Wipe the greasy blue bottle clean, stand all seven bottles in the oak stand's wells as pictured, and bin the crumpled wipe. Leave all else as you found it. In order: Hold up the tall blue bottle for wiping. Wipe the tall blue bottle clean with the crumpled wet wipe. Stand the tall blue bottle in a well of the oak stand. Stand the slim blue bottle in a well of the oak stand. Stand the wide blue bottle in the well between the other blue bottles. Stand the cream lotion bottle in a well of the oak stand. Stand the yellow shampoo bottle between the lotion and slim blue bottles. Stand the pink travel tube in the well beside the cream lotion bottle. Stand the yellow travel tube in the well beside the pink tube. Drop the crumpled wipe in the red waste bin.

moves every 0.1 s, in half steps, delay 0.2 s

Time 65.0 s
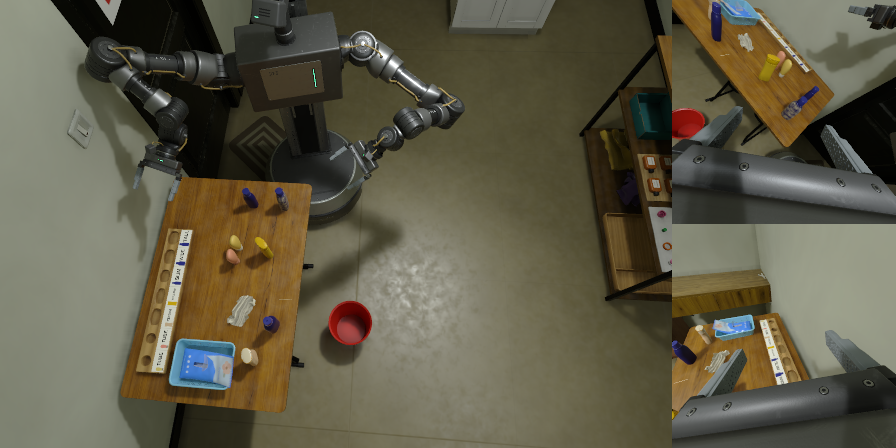C569 R327814403466538414406479528110e310743480 L480838433420552470450470581110e577829490

hold
R500494500 L500494500
R500480500e499482502 L500480500e500480500
R500462500e499464502 L500462500e500464500
R499450502e500452500 L500450500e500452500
R499454502e500454500 L499454502e500454500
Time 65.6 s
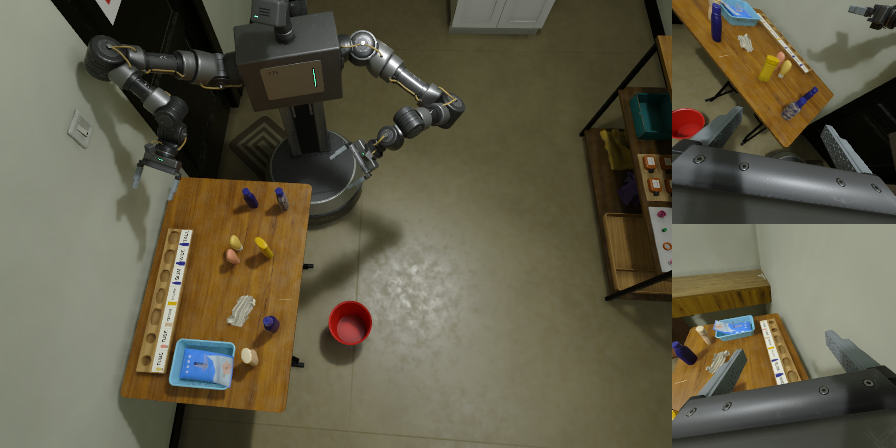C569 R327811402466538414406479528110e310742481 L480835432420552470450470581110e577828489

R500464500e501458494 L500462500e499460502
R500480500e503474495 L500480500e501476503
hold
R500500500
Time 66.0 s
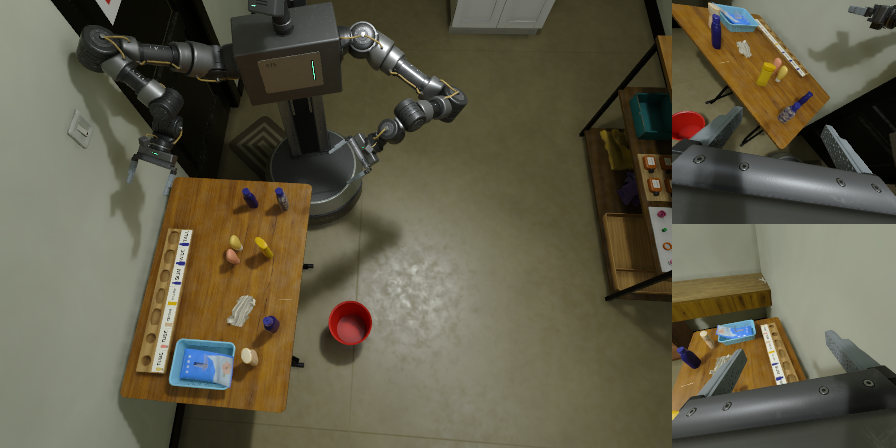C569 R327802403466538414406479528110e310733481 L480827433420552470450470581110e577818489

hold
hold
hold
L485510500500500500460
L467524500499502497460
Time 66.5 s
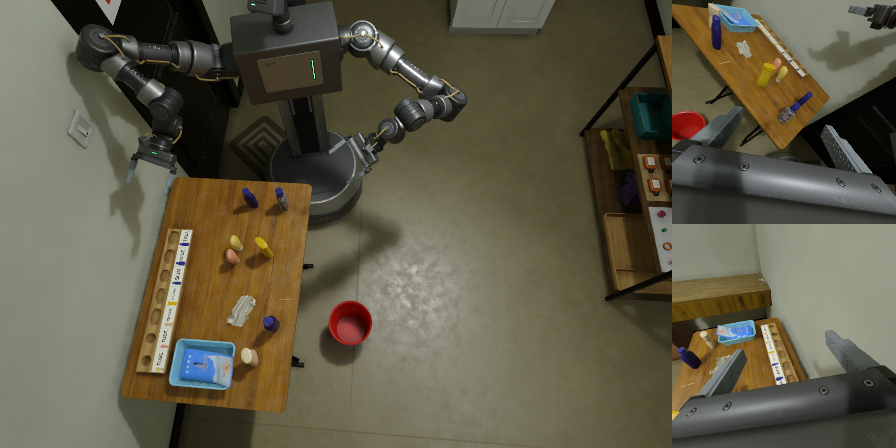C569 R327802403466538414406479528110e310731480 L480827433420552470450470581110e577817490

L442542502499506493460
L424552502497512488460
L412562504496518480467
L408568504496522476500
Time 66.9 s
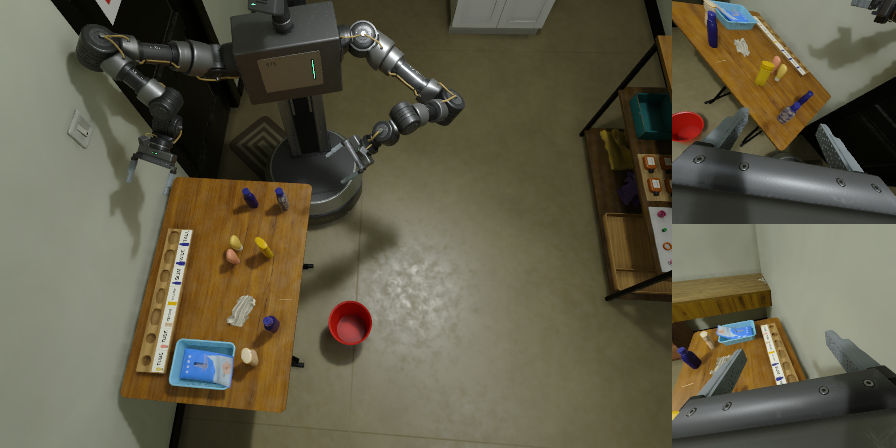C569 R327802403466537414406479528110e310731480 L474831433421553471451472582087e574820486

L405572505495524473500
L405572505496526472500e405492421
L407572506493530468500e400472421
L412570504492532465500e397454424
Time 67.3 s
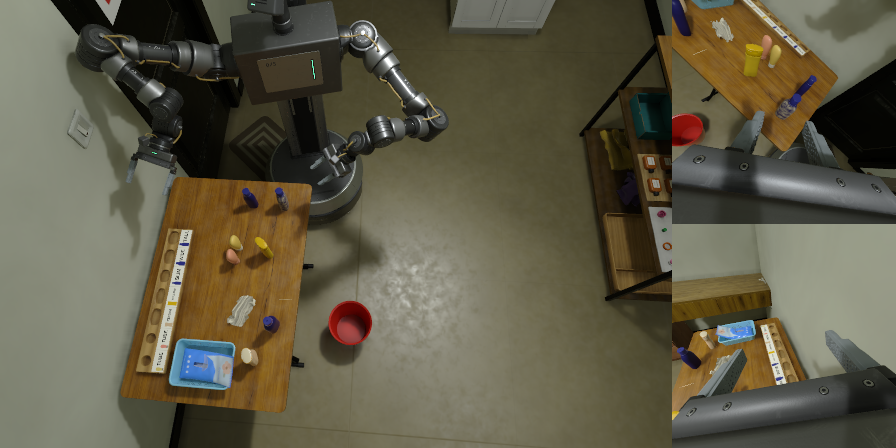C569 R327802403466537414406479528110e310731480 L456844433426564480460481589054e558823471

L421566505493534464500e390448429
L435556503493532464500e394436438
L453544502493528468500e407438453
L468532503495524473500e423448467
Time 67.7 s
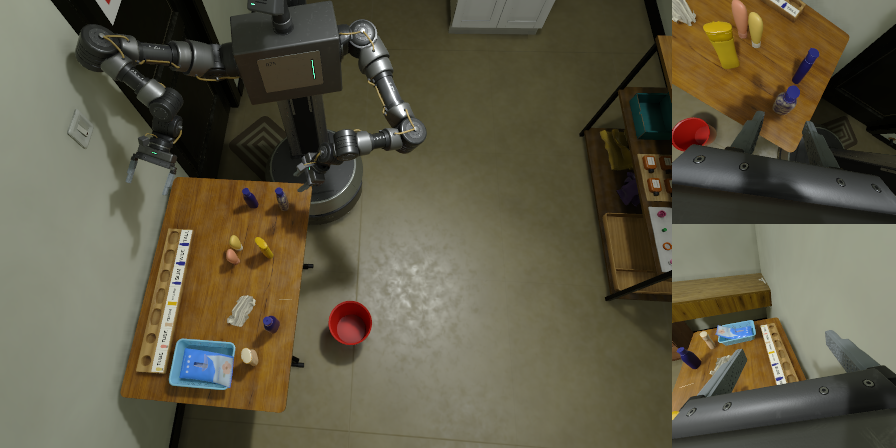C569 R327802403466537414406479528110e310731480 L438859434440579492478493597054e537816456

L477524502498518481500e439466479
L482518501497512488500e458476487
L489512499499506493500e475482493
L494504499e486486496
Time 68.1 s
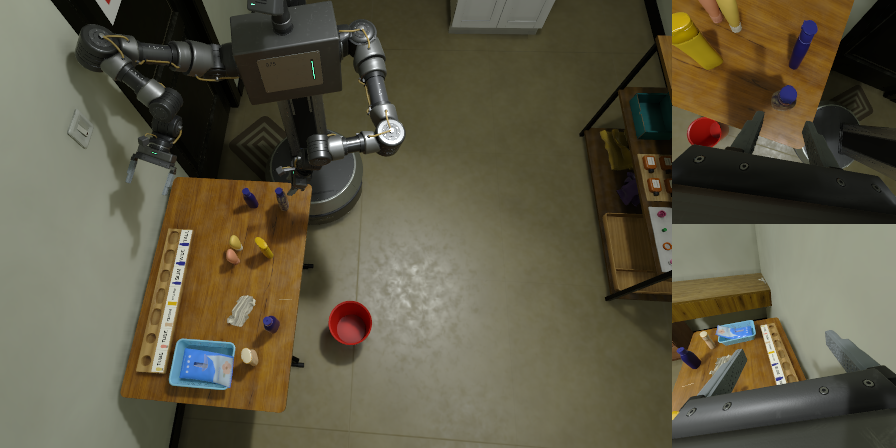C569 R326802403466537414406479528110e310731480 L430866434455589498494499600054e521806448

Le495490497
hold
L502500501
hold
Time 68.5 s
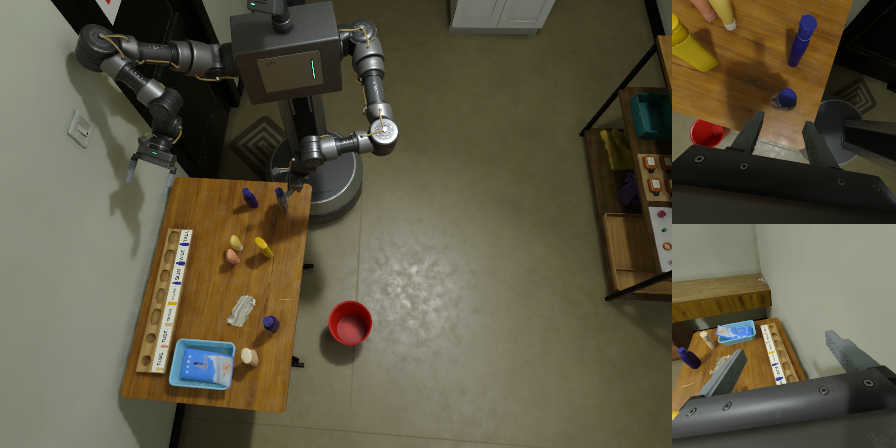C569 R326802403466537414406479528110e310731480 L429868434458591499497499600054e517803447

hold
hold
L489508499
L478518499
L468528498
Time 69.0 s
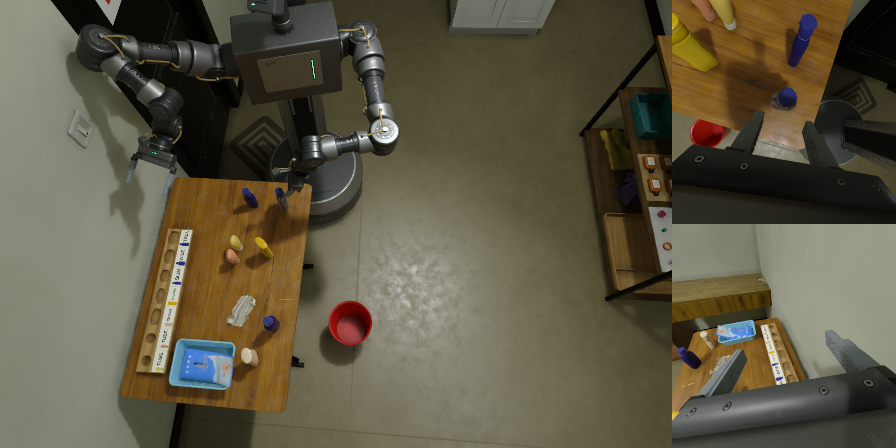C569 R327802403466537414406479528110e310731480 L429868434458591499497499600054e517803447

L463532498
L464532501
L470528499
L477520498
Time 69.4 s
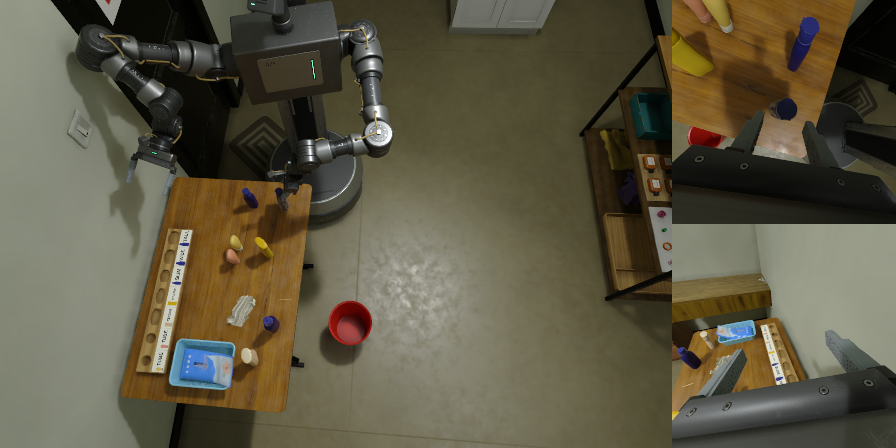C569 R327802403466537414406479528110e310731480 L424872434458591499497499600054e512806447

L483516499
L491510500
hold
hold
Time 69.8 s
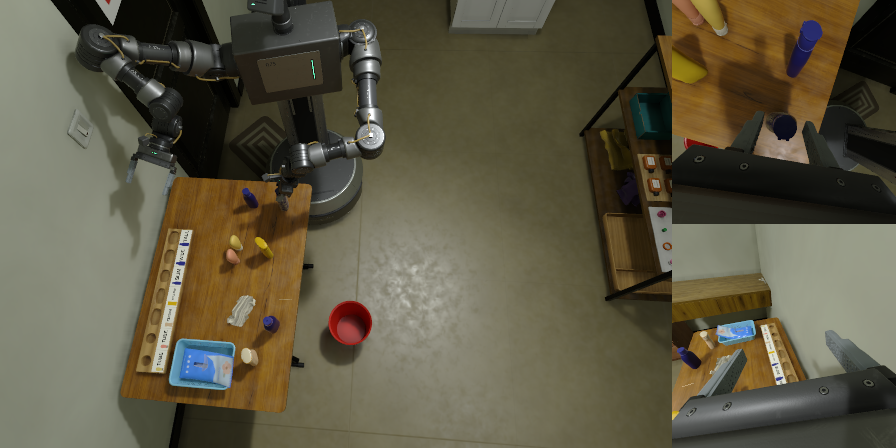C569 R326802403466538414406479528110e310731480 L418877434458591499497499600054e506809447

L500498500498500499462
hold
L499498502500500500500
hold
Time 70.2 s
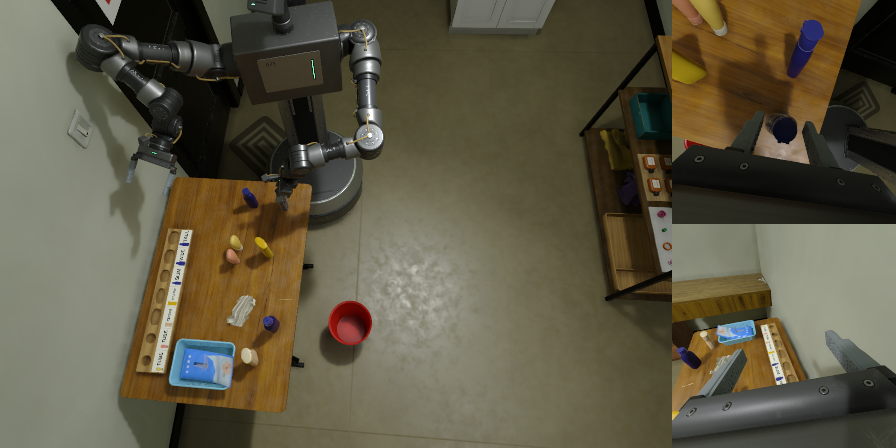C569 R327802403466537414406479528110e310731480 L418878434458591499497500600054e506809447

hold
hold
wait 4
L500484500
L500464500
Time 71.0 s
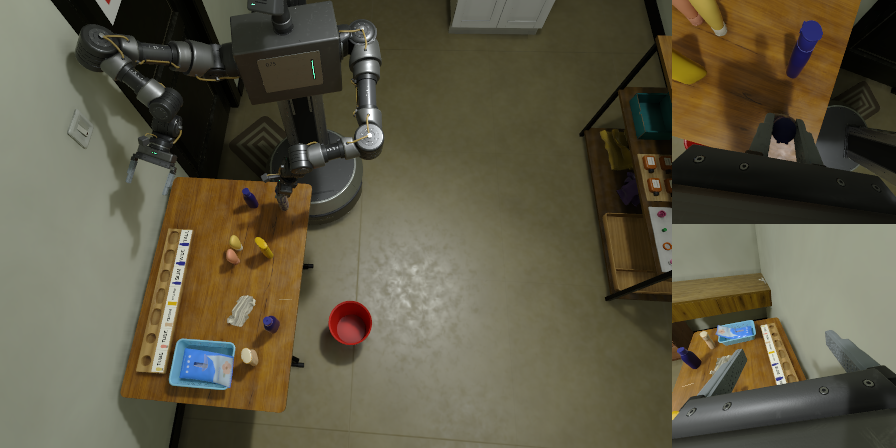C569 R326802403466537414406479528110e310731480 L417878434458591499497500600028e506809447

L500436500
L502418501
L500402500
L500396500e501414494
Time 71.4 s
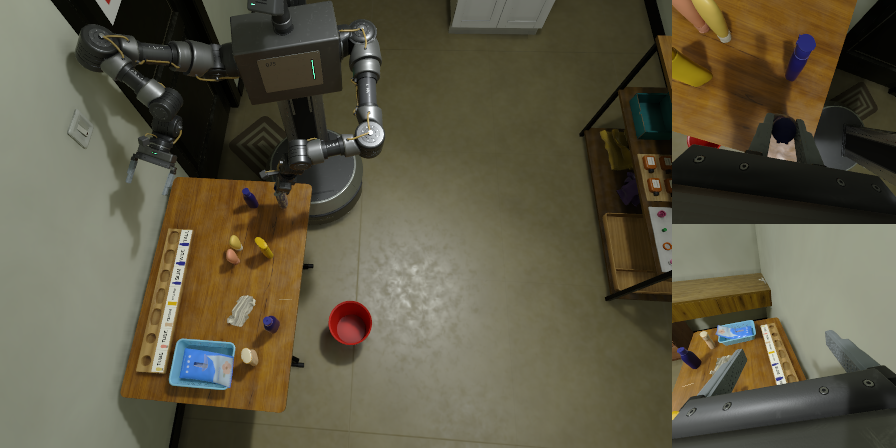C569 R326802403466537414406479528110e310731480 L417869434458591499496500600029e506805446

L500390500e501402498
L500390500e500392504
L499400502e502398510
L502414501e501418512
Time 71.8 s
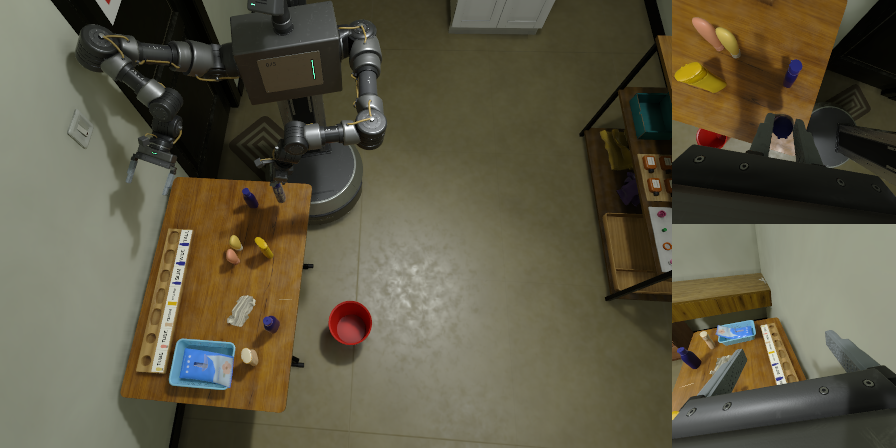C569 R326802403466537414406479528110e310731480 L418848434458591499496500600027e506789445

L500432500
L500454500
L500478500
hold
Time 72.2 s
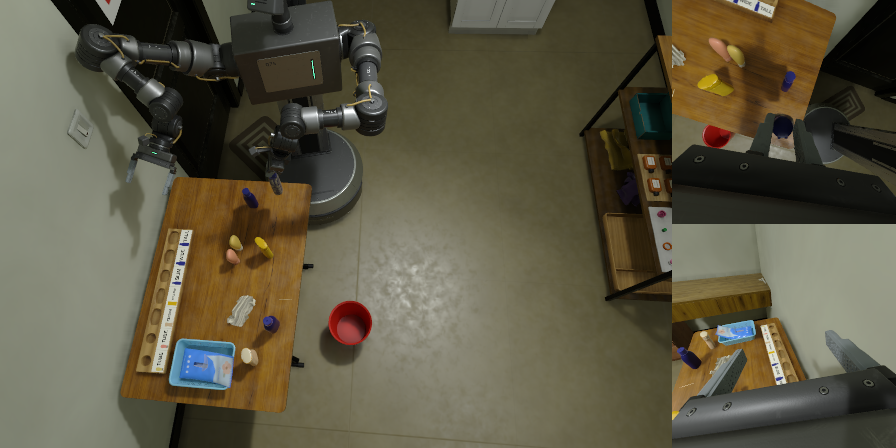C569 R326802403466537414406479528110e310731480 L417832434458591499496500600027e507772447

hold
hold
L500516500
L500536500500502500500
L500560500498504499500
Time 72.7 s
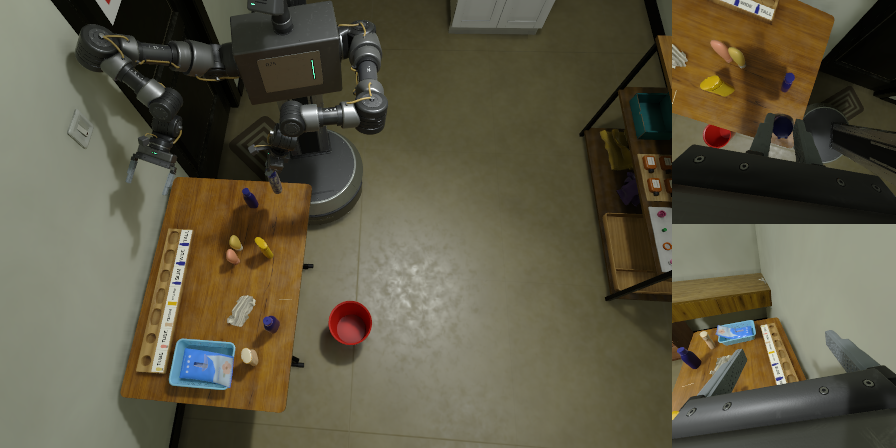C569 R326802403466537414406479528110e310731480 L417830434458591499496500600027e506770447

L502574501498504499500
L500586500498504499500
L500588500498504499500
L500586500498506499500
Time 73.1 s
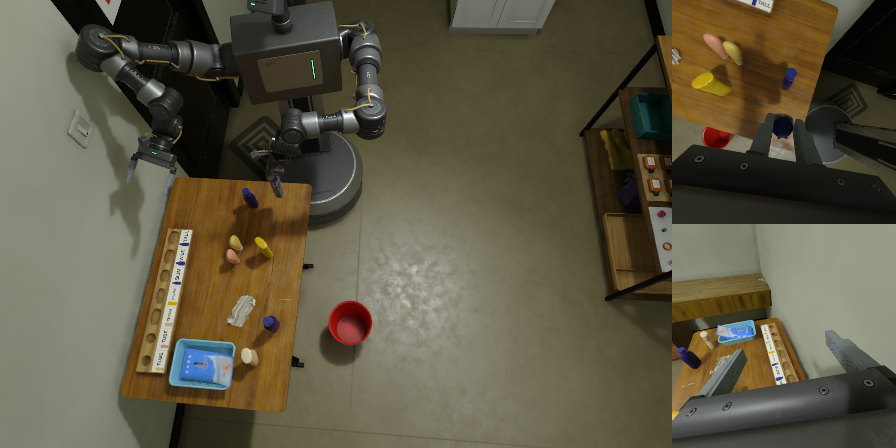C569 R326802403466538414406479528110e310731480 L417841434458591499499500600027e506777446

L502582501
L501572503
L500558500500502500500
L500548500
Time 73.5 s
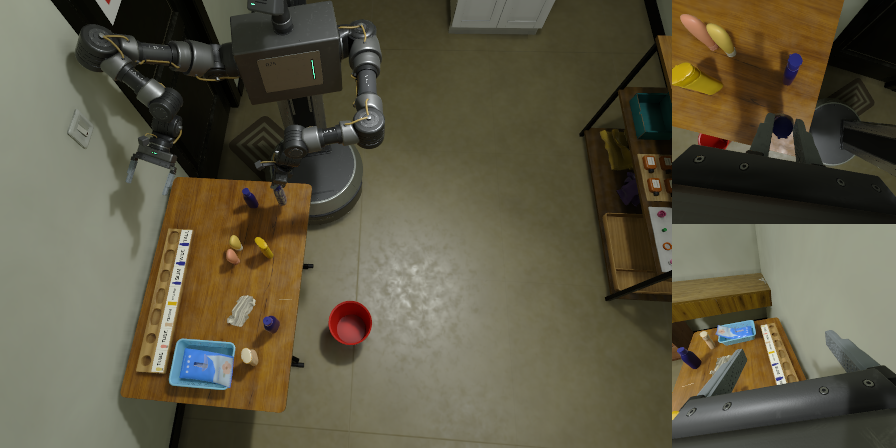C569 R326802403466538414406479528110e310731480 L417858434459591500502501600027e506789445

L500538500
L501530503
L500520500
L500512500
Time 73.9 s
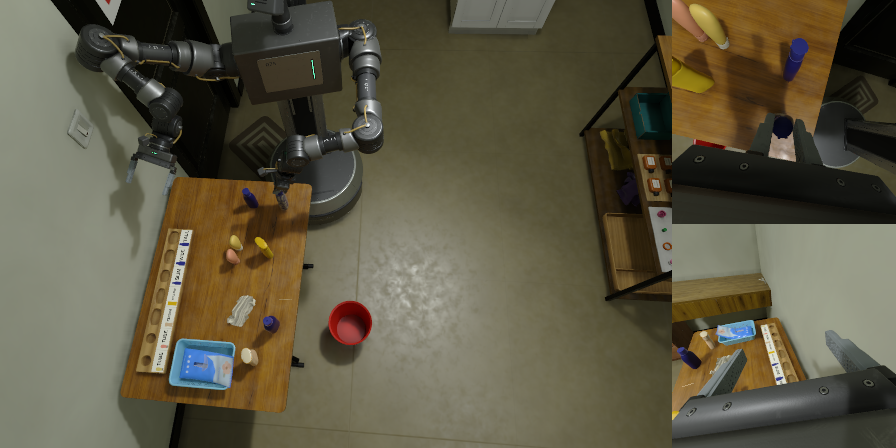C569 R326802403466538414406479528110e310731480 L417869434459591500503501600027e505796445

L500506500
hold
hold
hold
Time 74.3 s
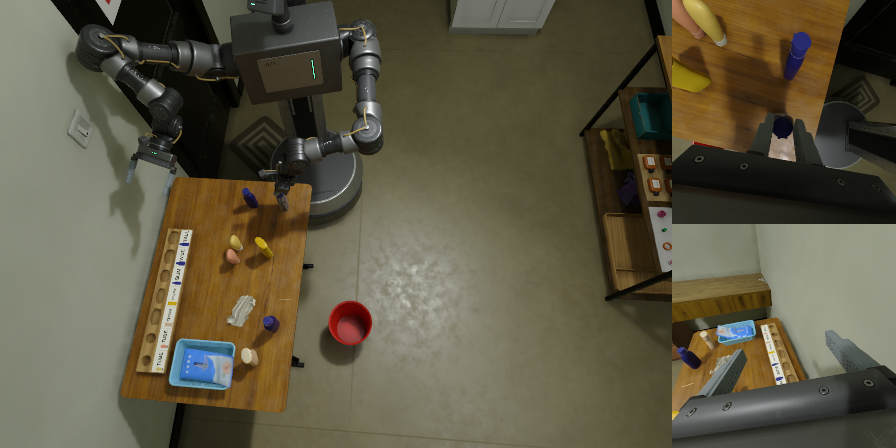C569 R327802403466537414406479528110e310731480 L417872434459591500503501600027e505798445

hold
hold
L502500501500500500518
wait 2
L500500500
hold
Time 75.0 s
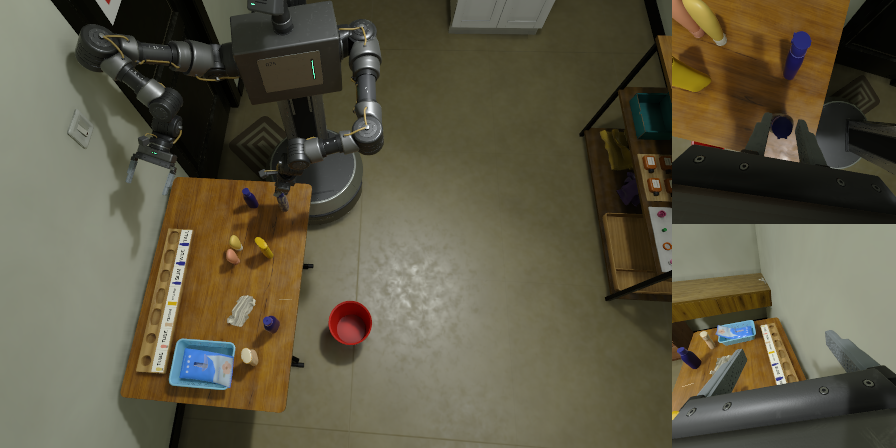C569 R326802403466537414406479528110e310731480 L418872434459591500503501600041e505798445

hold
L500506500
L500520500
L498530499502500501500
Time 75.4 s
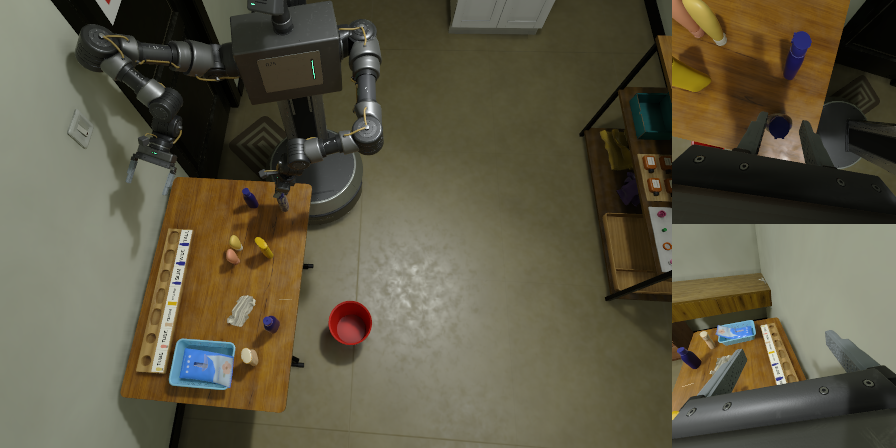C569 R326802403466538414406479528110e310731480 L417872434459591500503501600045e505798445

L498530499
L498522499501500503500
hold
L502504501
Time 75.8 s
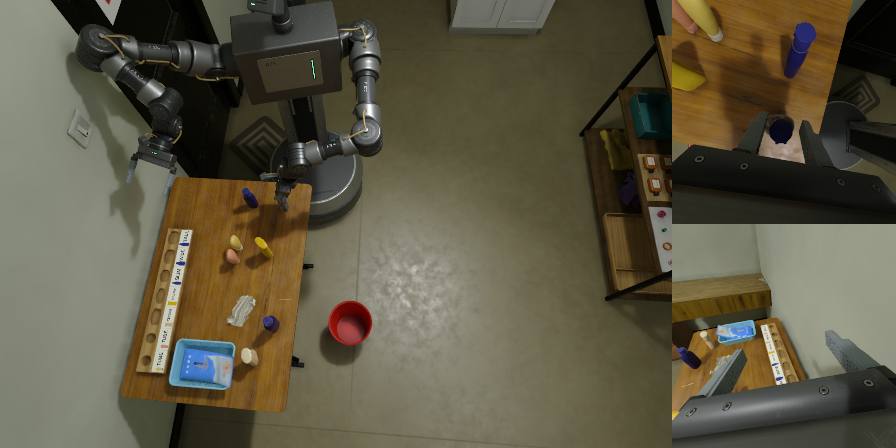C569 R326802403466538414406479528110e310731480 L417877434458591501503500600045e505801445

hold
L502500501500500500470
hold
hold
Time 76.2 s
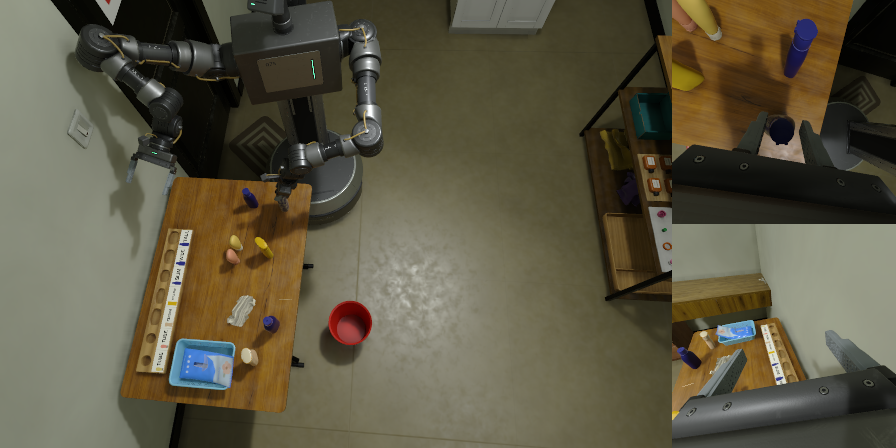C569 R327802403466537414406479528110e310731480 L417878434458591501503500600045e505803446

hold
hold
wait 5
L500482500
L500462500
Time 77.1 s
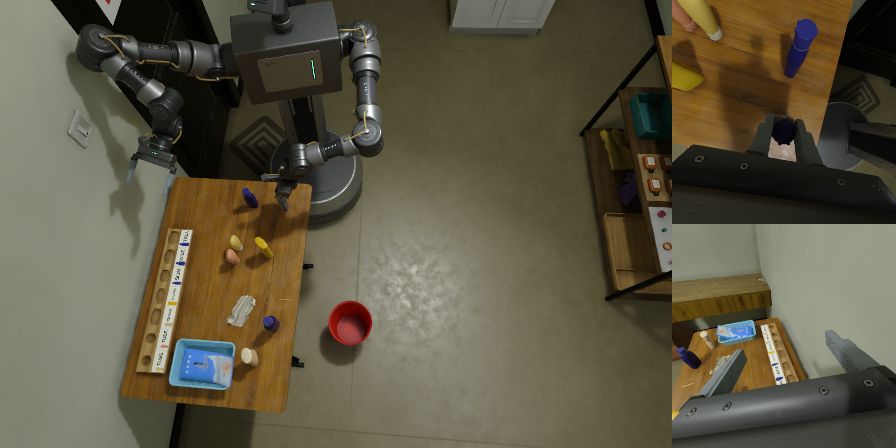C569 R326802403466537414406479528110e310731480 L417878434458591501503500600028e505803446

L500436500
L499420502
L500404500
L500394500
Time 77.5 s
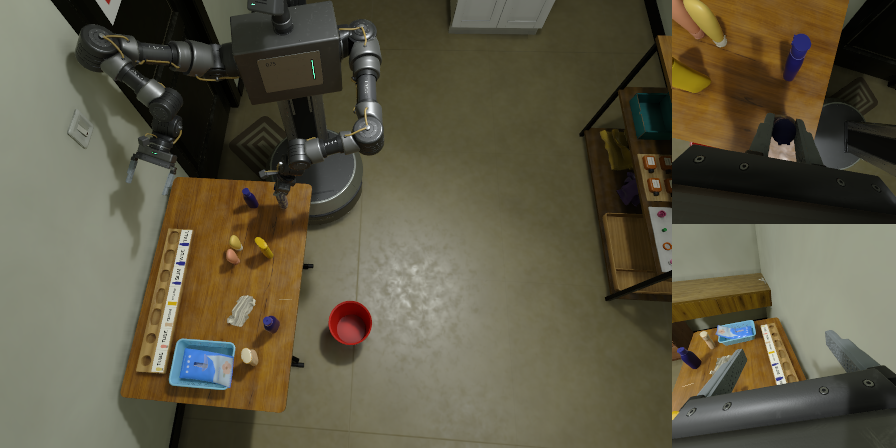C569 R327802403466537414406479528110e310731480 L417869434458591501503500600028e506798445

L500390500
L500392500
L500398500
L499412502
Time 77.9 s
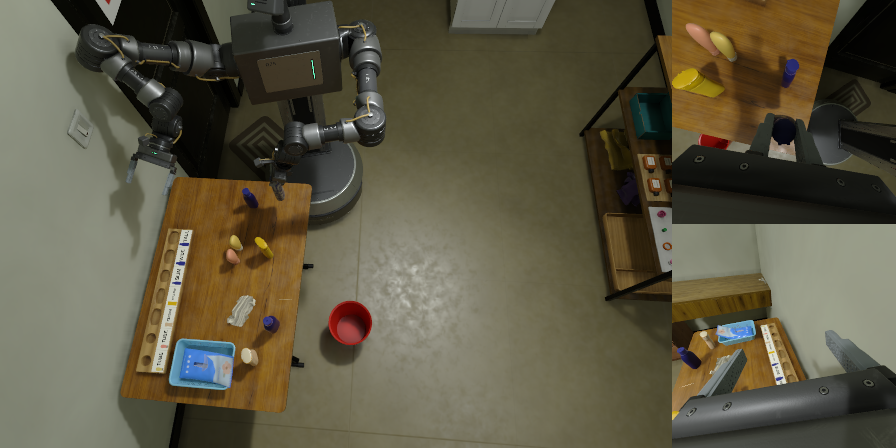C569 R326802403466537414406479528110e310731480 L417851434458591501503500600028e506785445

L500432500
L500456500
L500476500
L500492500
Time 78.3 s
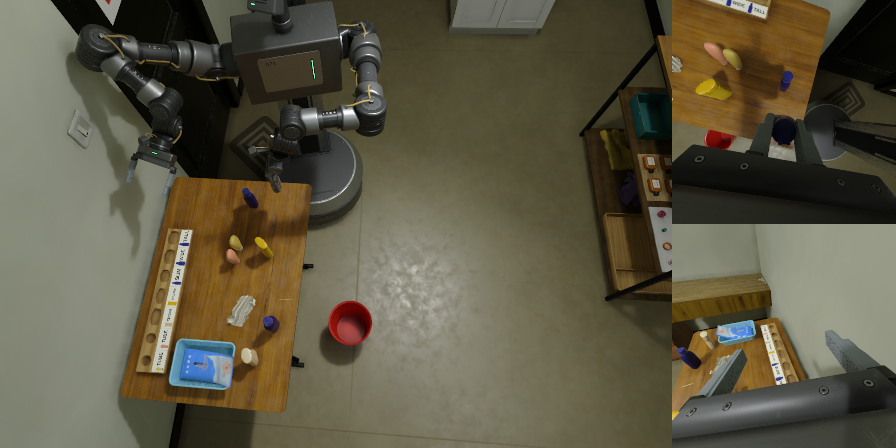C569 R326802403466537414406479528110e310731480 L417832434458591501503500600028e506772447

hold
hold
hold
B501500502
B503500509
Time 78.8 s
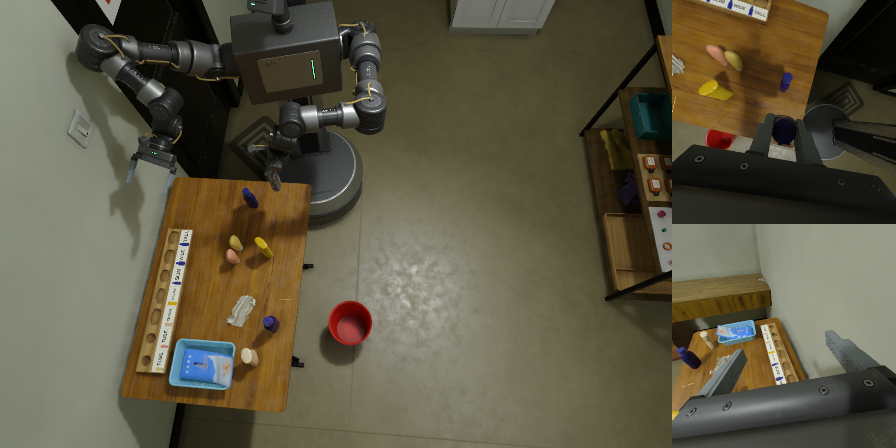C569 R327802403466537414406479528110e310731480 L417830434458591501503500600028e506770447

B507500520
R503500497 B511500532
L506500496 B515501543
R507500494 B519501552
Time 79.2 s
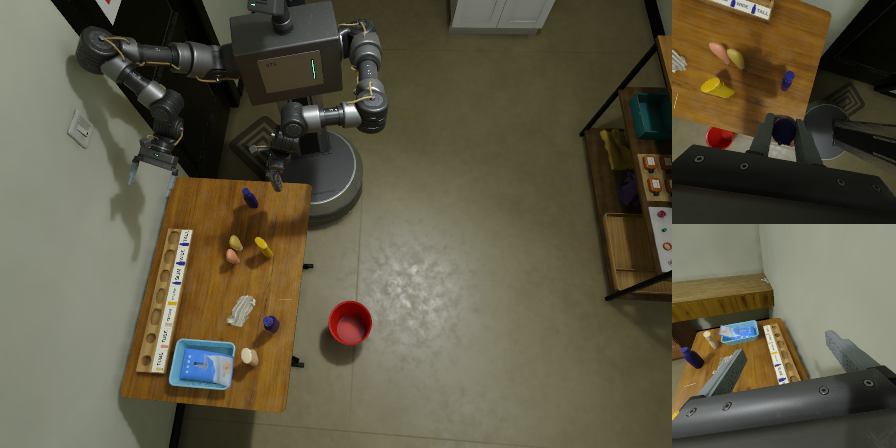C569 R330802399468537413406479526110e312731476 L420830433458591500500500600028e508770448

B522501560
B524501566
R503500499 B526502573
L502500501 B528502578
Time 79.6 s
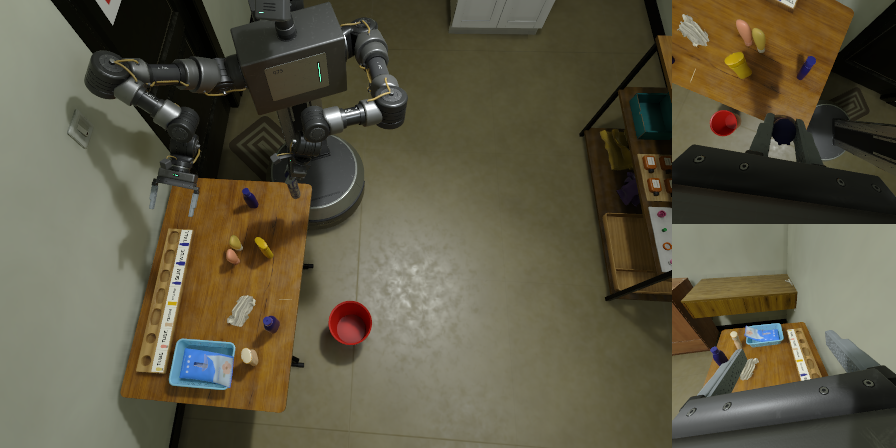C569 R354802378481537409403479512110e326731452 L438830424458591494486500599028e524770452

B529502580
B530502582
B530502584
L501498503 B530503584
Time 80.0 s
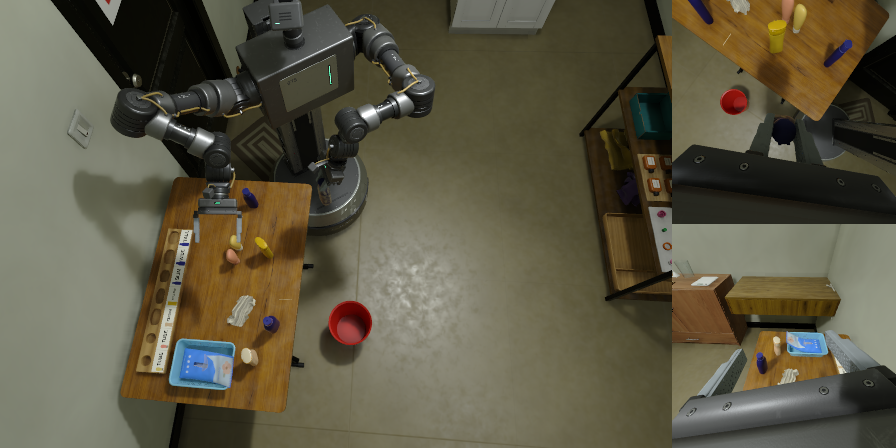C569 R396802354501538407403479490110e352731419 L468831417460591485465500594028e545770463

B529502581
B528502576
B526502569
B523502566
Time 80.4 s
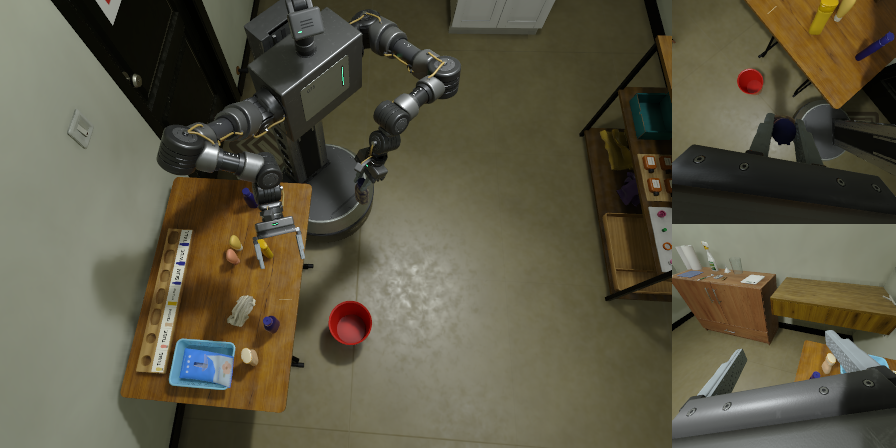C569 R447802338523538410408479467110e389731392 L502831417465591476443500582028e565770481

L497500501 B520502556
B517501547
R495498502 B514501537
B510501527
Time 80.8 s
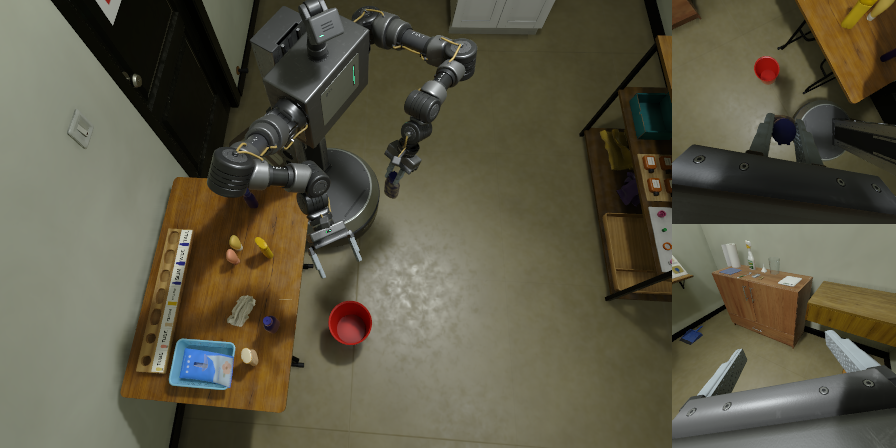C569 R489802335540538416416479451110e421731376 L527831423470591470429500570028e578770497

L496498498 B506501517
R494500499 L496498498
L496498500 B501501500
B502501498
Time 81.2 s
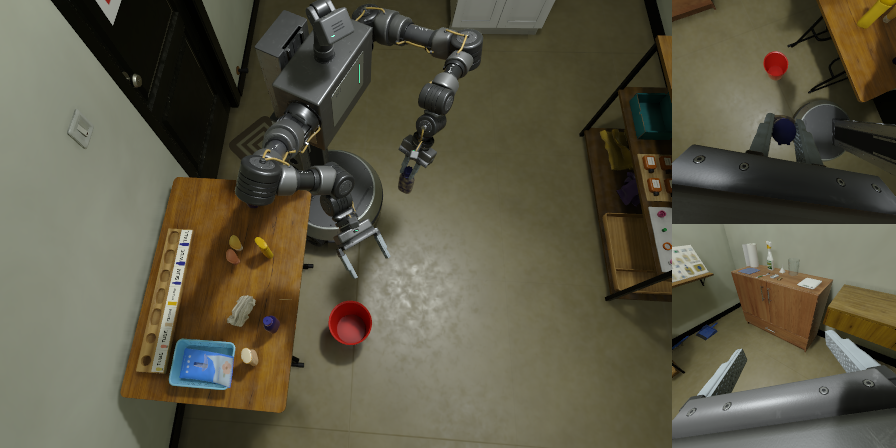C569 R506802336546538420420479444110e436731371 L538831426473591467423500564028e583770505

B505501497
B506501496
B508501494
B509501493
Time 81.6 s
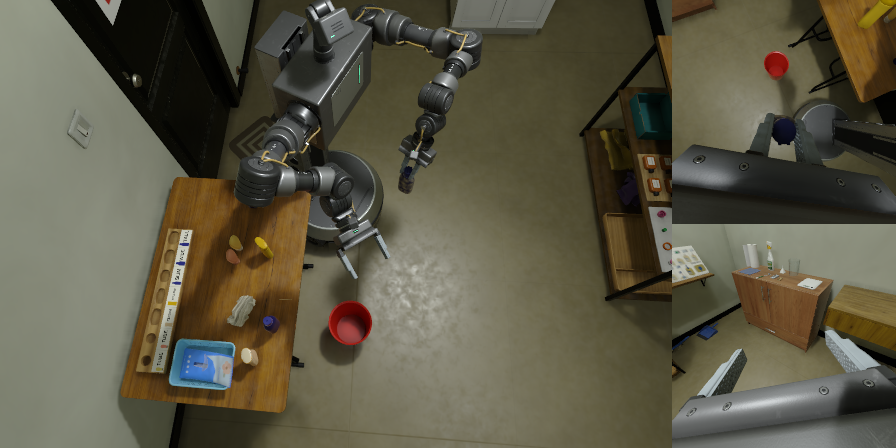C569 R506802335547537420420479444110e436731371 L538830426473591467423500564028e583770504

R497498501 B510500492
B510500491
B510500492
B510500493
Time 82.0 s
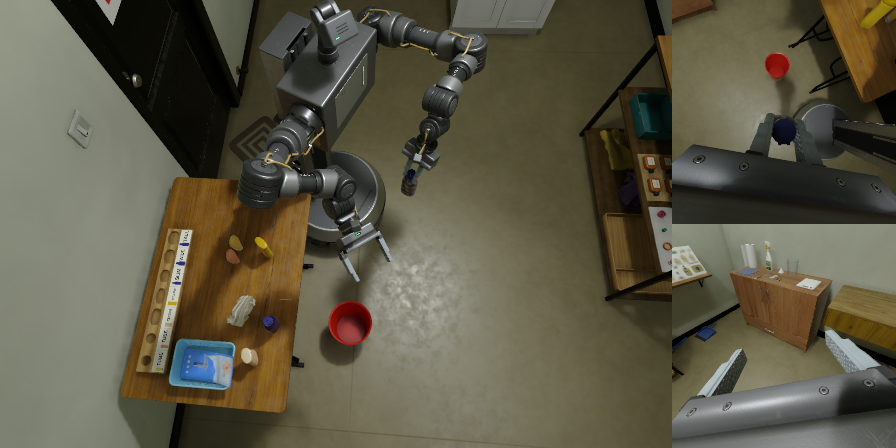C569 R507802333545537419419479445110e437731369 L541831423473591468424500565028e586770500

B510500493
B510500493
B510500493
B509500494
